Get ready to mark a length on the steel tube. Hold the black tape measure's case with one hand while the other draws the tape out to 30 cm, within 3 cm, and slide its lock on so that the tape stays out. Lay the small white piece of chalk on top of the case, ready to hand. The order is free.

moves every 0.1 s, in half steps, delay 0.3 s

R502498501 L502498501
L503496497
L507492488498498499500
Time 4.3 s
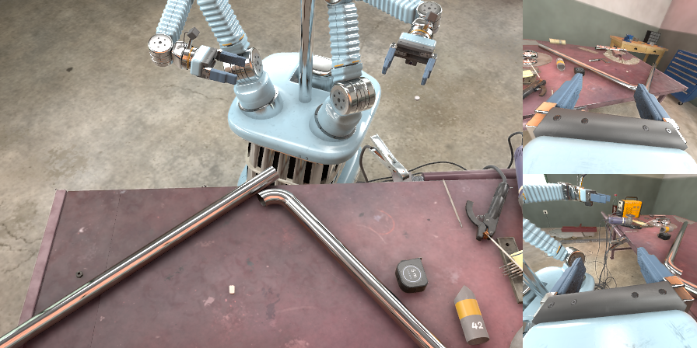C553 R474754528596516476481476405094e441736618 L582743505458507409409498542094e552749615

L516484469497494495500
L527472449494488492500
L536460426491484489500
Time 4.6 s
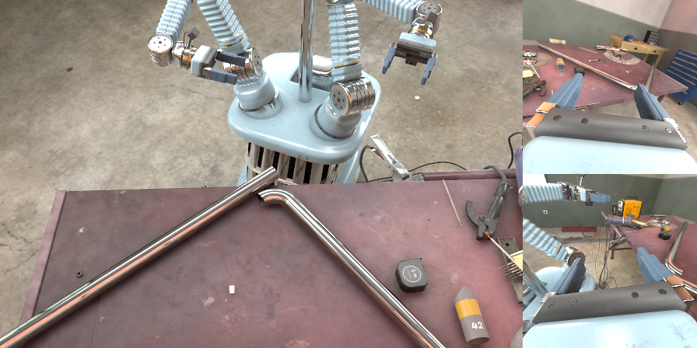C553 R474754528596516476480476405094e441736618 L583742504459507409409498541094e552748614

L543452405489480488500e537466453
L546446382487476484500e547462440
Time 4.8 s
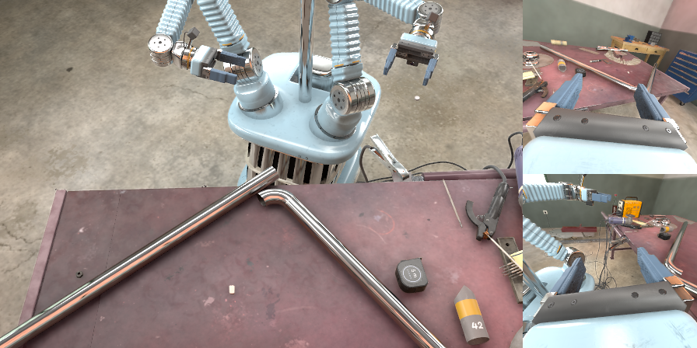C553 R474754528596516476480476405094e441736618 L584741501460507408408500540094e554746612

L548442365486472483500e553460427
L547442351484470484500
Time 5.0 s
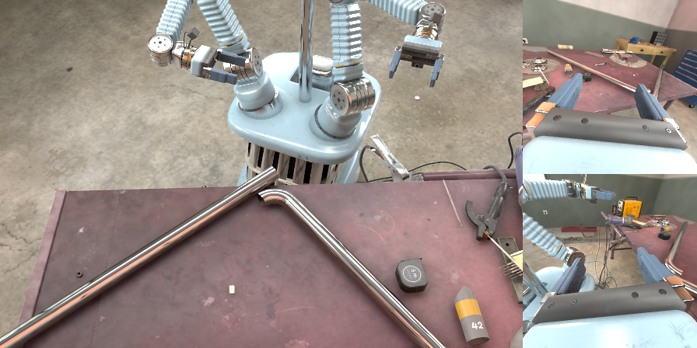C553 R474754528596516476480476405094e441736618 L587737494466505406406505535094e557743607

L543444340486468488500
L536454332489466491500
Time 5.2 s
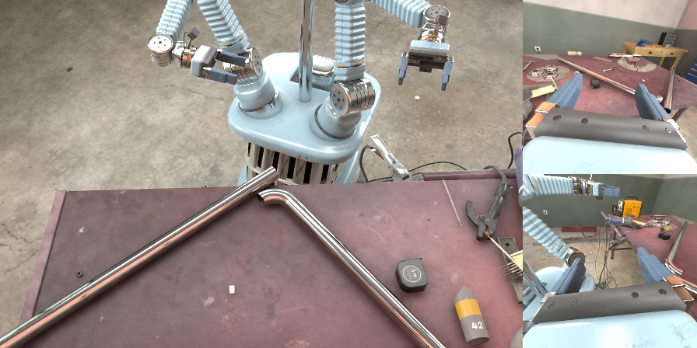C553 R474754528596516476480476405094e441736618 L593731479476503403404513525094e562739600

L527470327494466495500
L519490331497466500500
